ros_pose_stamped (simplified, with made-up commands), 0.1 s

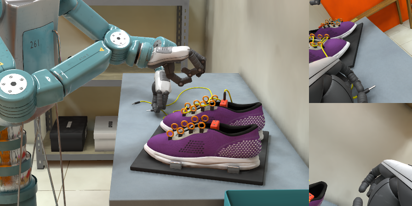R 629 -114 204, 55 28 -79, 82 1 57, 4, tips 17 33 107, 18 61 108, 6 43 74. L 452 165 9, -18 -10 -98, -48 88 0, 0, tips 18 -37 106, 19 -53 108, 7 -45 63. Base. Camera 839 -1374 555, -23 92 -31, 97 25 1
right_pose: {position: {x: 0.6287, y: -0.1145, z: 0.2044}, orientation: {x: 0.635, y: 0.700, z: 0.305, w: 0.116}}
right_gripper: {position: 0.0045}
right_thumb: {thumb_x: 0.0173, thumb_y: 0.0327, thumb_z: 0.1067}
right_index: {index_x: 0.0184, index_y: 0.0613, index_z: 0.1082}
right_middle: {middle_x: 0.0065, middle_y: 0.0430, middle_z: 0.0737}
left_pose: {position: {x: 0.4523, y: 0.1648, z: 0.0086}, orientation: {x: 0.244, y: -0.964, z: 0.027, w: 0.101}}
left_gripper: {position: 0.0000}
left_thumb: {thumb_x: 0.0177, thumb_y: -0.0367, thumb_z: 0.1060}
left_index: {index_x: 0.0193, index_y: -0.0535, index_z: 0.1081}
left_middle: {middle_x: 0.0067, middle_y: -0.0452, middle_z: 0.0634}
base: {forward: 0.0000, left: 0.0000, turn_left: 0.000}

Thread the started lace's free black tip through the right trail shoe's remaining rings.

right_pose: {position: {x: 0.6287, y: -0.1145, z: 0.2043}, orientation: {x: 0.635, y: 0.700, z: 0.305, w: 0.116}}
right_gripper: {position: 0.0049}
right_thumb: {thumb_x: 0.0173, thumb_y: 0.0328, thumb_z: 0.1067}
right_index: {index_x: 0.0184, index_y: 0.0611, index_z: 0.1081}
right_middle: {middle_x: 0.0065, middle_y: 0.0431, middle_z: 0.0739}
left_pose: {position: {x: 0.4522, y: 0.1647, z: 0.0085}, orientation: {x: 0.244, y: -0.964, z: 0.027, w: 0.101}}
left_thumb: {thumb_x: 0.0179, thumb_y: -0.0392, thumb_z: 0.1047}
left_index: {index_x: 0.0198, index_y: -0.0505, index_z: 0.1061}
left_middle: {middle_x: 0.0066, middle_y: -0.0444, middle_z: 0.0644}
